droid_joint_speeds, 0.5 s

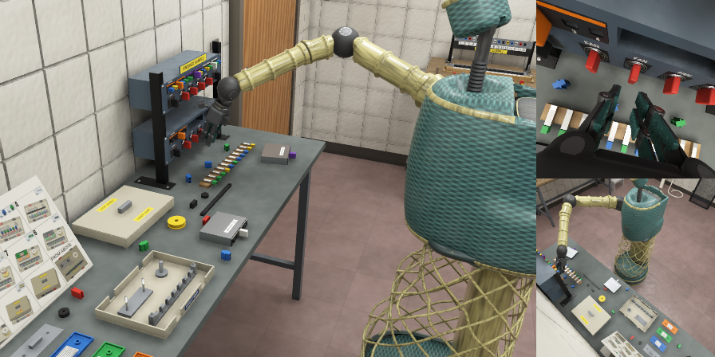R joints 110 25 56 79 -86 -55 53, 970 -119 1001, 39 0 -92, 1 -100 0, 27. Torso joints 671. Base. Camera 83 1638 1851, 30 -83 -46, -93 -36 4

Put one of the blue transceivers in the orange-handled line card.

[0.09, 0.14, -0.12, 0.48, -0.16, 0.05, 0.35, 0.78, -0.002, 0.000, 0.000, 0.000]
